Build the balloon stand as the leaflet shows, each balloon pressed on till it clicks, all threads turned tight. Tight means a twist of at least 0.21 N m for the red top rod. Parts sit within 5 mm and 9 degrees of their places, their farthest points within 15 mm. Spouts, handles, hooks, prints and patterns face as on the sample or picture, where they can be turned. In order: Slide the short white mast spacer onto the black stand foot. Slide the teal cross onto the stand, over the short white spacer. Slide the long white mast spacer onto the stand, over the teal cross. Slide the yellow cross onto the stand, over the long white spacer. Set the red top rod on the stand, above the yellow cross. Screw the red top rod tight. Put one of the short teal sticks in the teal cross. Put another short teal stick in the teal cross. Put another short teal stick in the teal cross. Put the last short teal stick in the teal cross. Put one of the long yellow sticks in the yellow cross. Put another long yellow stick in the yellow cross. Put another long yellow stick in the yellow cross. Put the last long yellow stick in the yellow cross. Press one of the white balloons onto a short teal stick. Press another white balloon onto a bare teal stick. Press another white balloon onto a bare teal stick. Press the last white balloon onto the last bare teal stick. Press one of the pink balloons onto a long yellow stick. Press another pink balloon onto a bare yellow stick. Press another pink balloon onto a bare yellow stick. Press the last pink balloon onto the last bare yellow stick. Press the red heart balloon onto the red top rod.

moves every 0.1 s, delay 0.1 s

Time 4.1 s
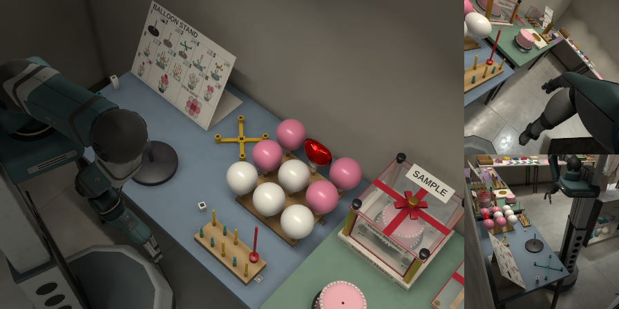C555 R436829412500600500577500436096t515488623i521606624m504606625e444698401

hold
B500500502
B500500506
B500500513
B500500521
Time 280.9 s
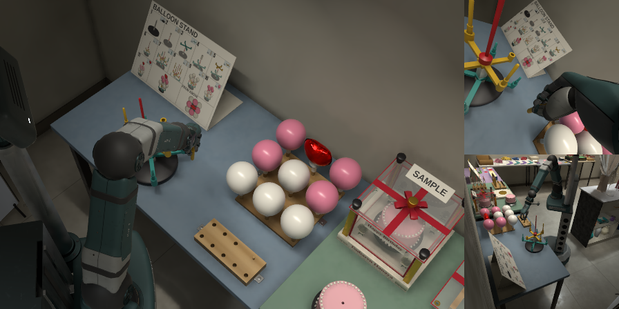C555 R461843504501600497528503596000t517539624i521552624m504557626e436731414

R470483544501492500500
R471483544501492500500t498508497i499499500m500492496
R471485544501492500500
R471488544501493500500
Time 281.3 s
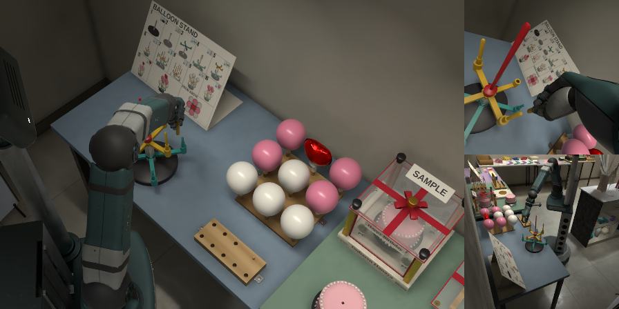C555 R449836523502600497516503599000t517539624i521552625m503557625e433735422

R473495540501494500500
R477502533501495500500
R484512523501497500500
R490518515501498500500
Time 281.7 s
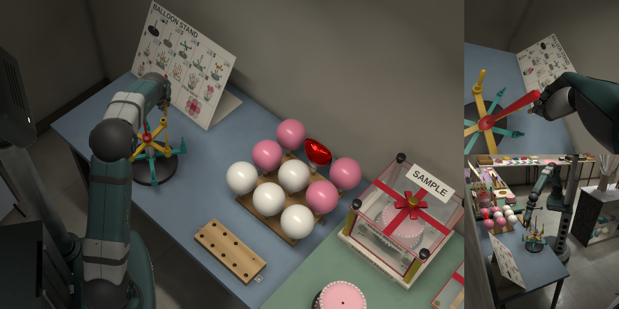C555 R439837538502600497509502600000t516539624i521552625m503557625e430743432

R495519508t497508497
R497515503
R499508500
R500503499
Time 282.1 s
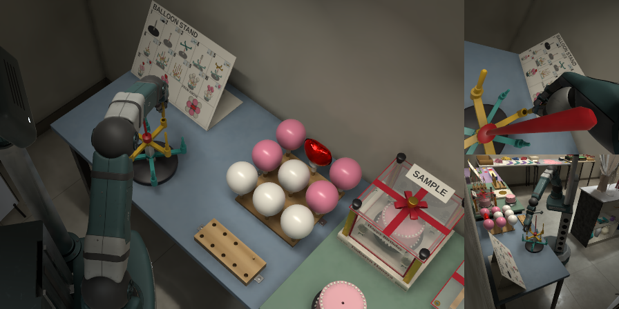C555 R438843540502600498508502600000t516539624i521552625m503557625e430746435

hold
hold
R498503499502497498500
R496506499504495497500
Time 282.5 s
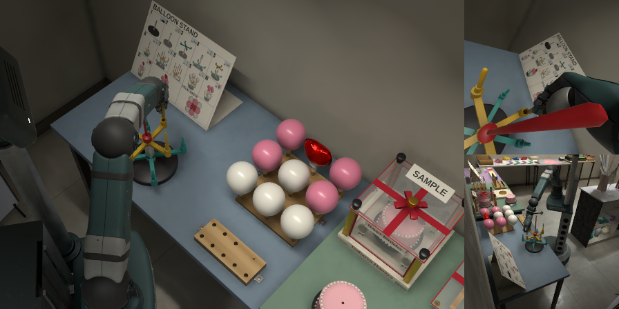C555 R438844540503600499506501600000t516539624i521552625m503557625e430746435

R497506500504497498500
R499506500
R500506500
R500506499
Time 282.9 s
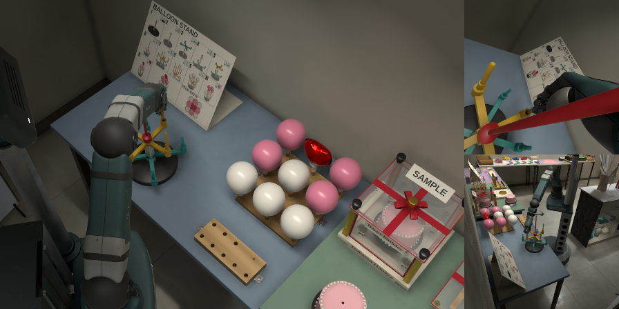C555 R437847540505600503504497600000t516539624i521552625m503557625e430747436

R500505499t496508497m501491496
R500504500
hold
R500501500
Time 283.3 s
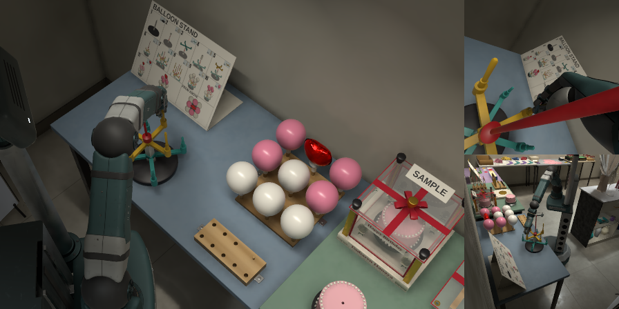C555 R437848540505600503504497600000t515539624i521552625m503557626e430748436

hold
Rm501492496
hold
hold
R500503500t498512496i500497499m502489495
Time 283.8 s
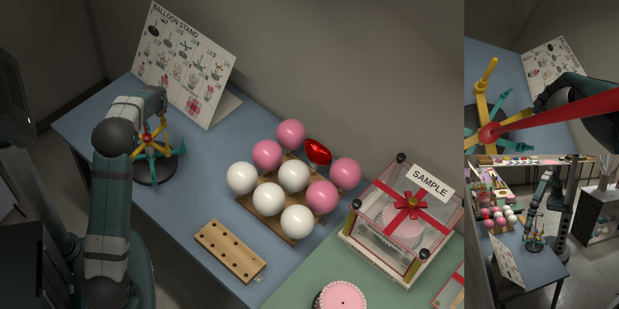C555 R437849540505600503504497600000t515539624i521552625m503557625e430748436

R500506500t498514494i500496498m502489494
R500508499m501488494
R500510499m500489495
R499511499t498513495i499493497
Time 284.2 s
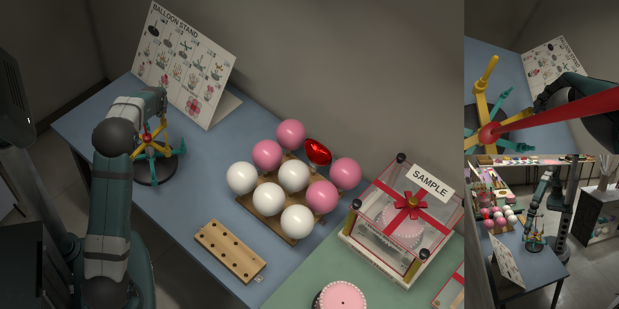C555 R437850540505600503504497600000t515540623i521550624m504557625e430748437

R499511499
R499512500
R499512500
R499512499
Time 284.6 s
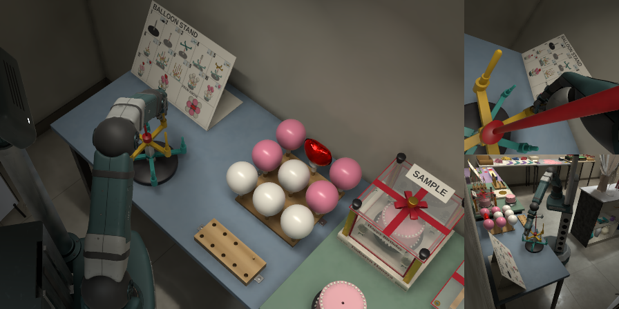C555 R437853540505600503504497600000t515540623i520549623m503557625e430750438

R500511499
R500509499
hold
hold
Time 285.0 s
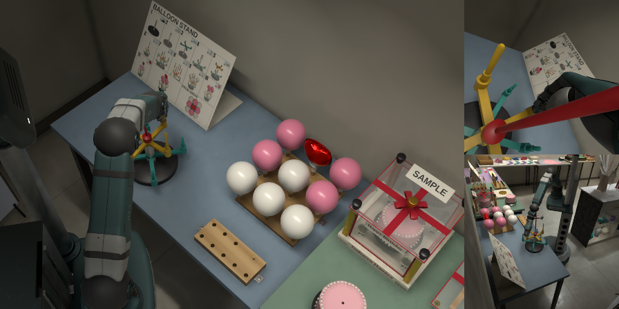C555 R437855540505600503504497600000t515540623i520549623m503557625e430750439

hold
R499504499t499506498i500497499m501494498
R499503499t499500500i500499500m500499500
Rt500498500i500502500m500502500
R500501499t500496500i500504500m500504500
R500495500t500491500i500513500m500508499
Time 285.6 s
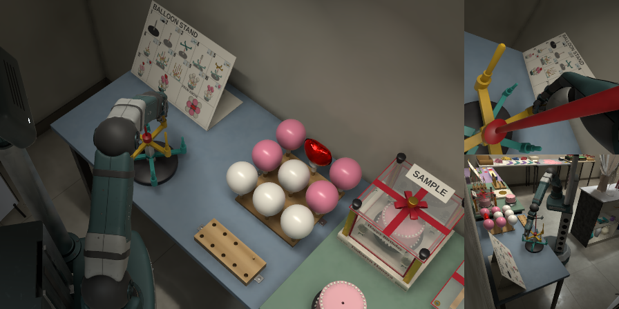C555 R437855540505600503504497600002t515537624i520551624m503559626e430750439

R500488500t500490500i500516501m501508499
R500478500t500494501i500514502m501505500
R500470500i501505501m500501500
R500465500
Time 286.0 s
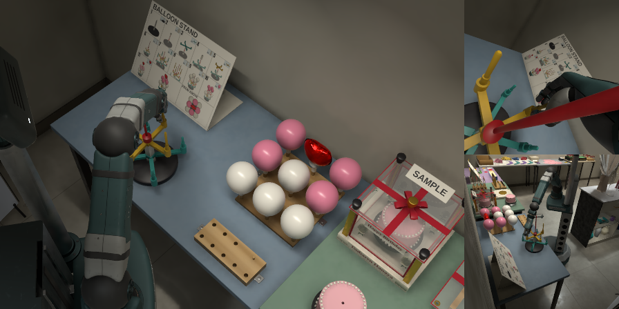C555 R437848540505600503504497600024t515528624i521567625m504567625e430747436

R500466499m500499500
R500474500i500499500
R500484500
R500492500
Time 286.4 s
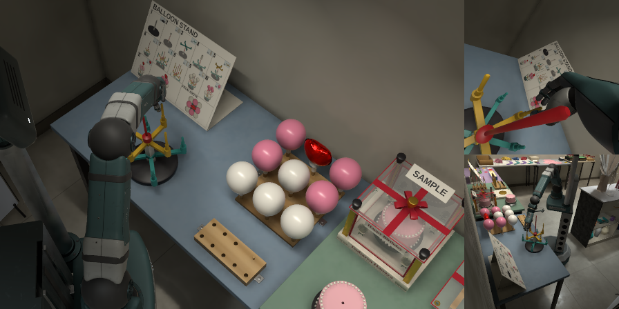C555 R437836540505600503504497600023t515528625i521566625m504566625e429742431

hold
hold
hold
hold
R500494500t500494500i500506500m500506500
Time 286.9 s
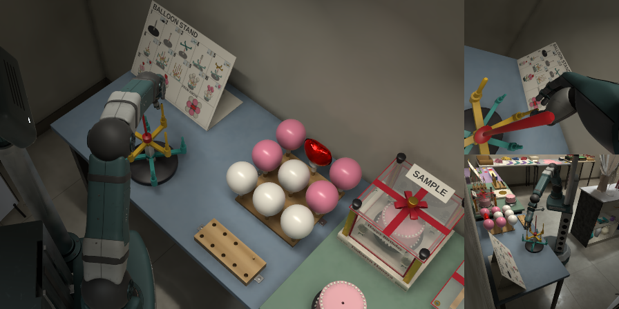C555 R437835540505600503504497600023t515528625i521566625m504566625e429742431

R501487499500499499500t500482500i500518500m500518500
R506481495t500471500i500528501m500526501
R512479490500499498500t500466498i500533499m500532500
R521483482500499496500m500523500
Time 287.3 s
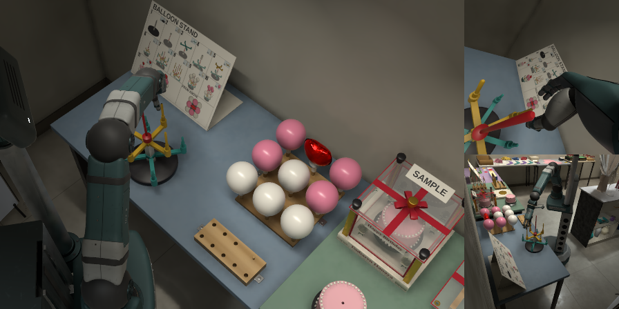C555 R440828538507600503502497600079t515500625i521596626m504594626e430739428

R530490475501498494500m500513499
R537499470501498493500
R541506467501498492500
R543510466501499491500
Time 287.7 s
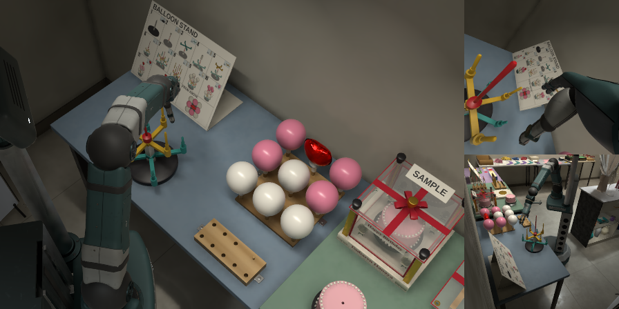C555 R454827526517598505500495600096t515488623i521606624m504606625e433733419

R543512465500499491500
R543513465499499491500
R543513466499500491500
R544513466499500491500
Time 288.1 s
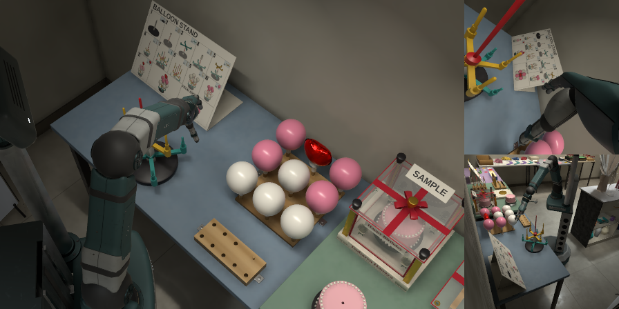C555 R472832511530595505498495600096t515488623i521606624m504606625e437730412

R543513466499500491500
R543515466498501491500
R542518467498501491500
R539523470498501491500
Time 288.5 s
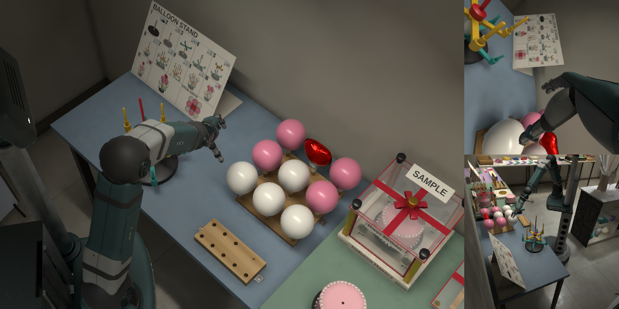C555 R490838497542590503498497600096t515488623i521606624m504606625e442730410

R534528473498501493500
R525531480498501495500
R516533487499501497500
R508531494
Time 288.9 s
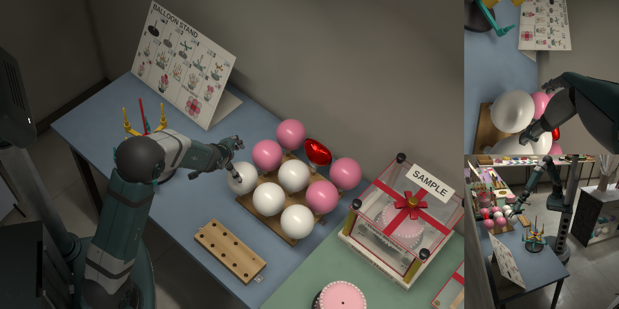C555 R501851488549587500499500600096t515488623i521606624m504606625e449734414

R503527498500500499500
R501522500
R500516500
R500509500
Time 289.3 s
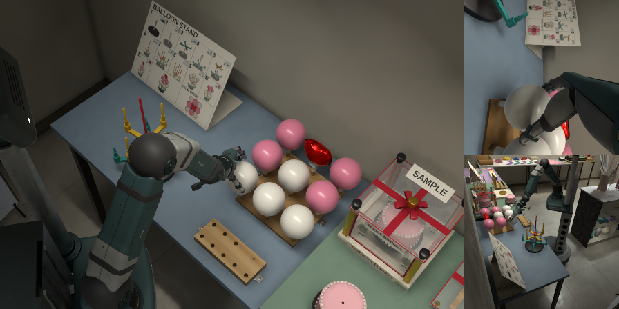C555 R502861488550587500499500600096t515488623i521606624m504606625e453739419

hold
hold
hold
Rt500510502i500495502m500495500
hold
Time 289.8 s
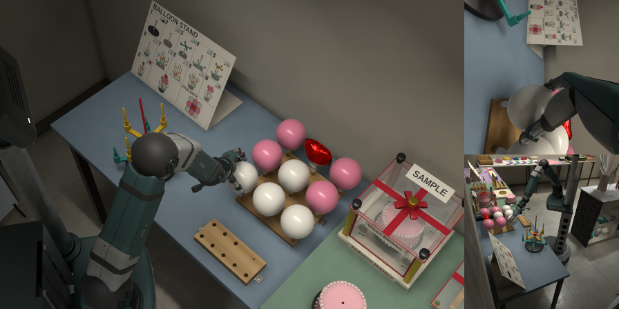C555 R502862488550587500499500600096t515490623i521605625m504605625e454740420

Rt500509501m500495500
Rt500501500i499500500m500495500
Rm500495500
Rt500502500i500499500m501500500
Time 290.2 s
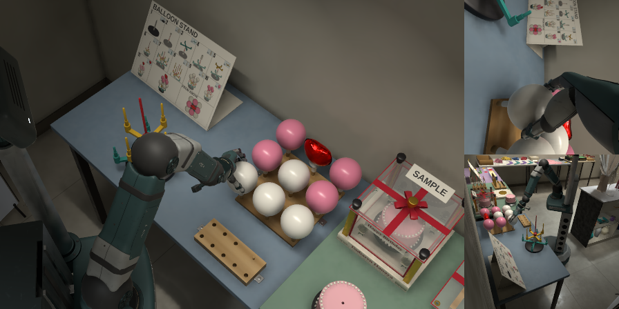C555 R502862488550587500499500600093t515494624i521604625m504599625e454740420

Rt500509501i500496501m501500500
Rt500513502i500494502m500499500
Rt500514502i500492502m500496500
Rm500495500
Rt501513501i500491502m500494500
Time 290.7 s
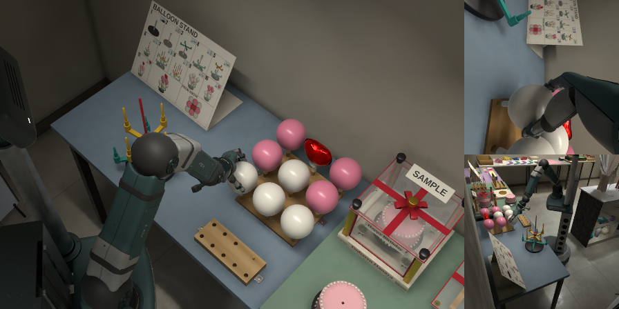C555 R502862488550587500499500600086t515498625i521601626m504599625e454740420

hold
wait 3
R500493500
R500486500
R499478499
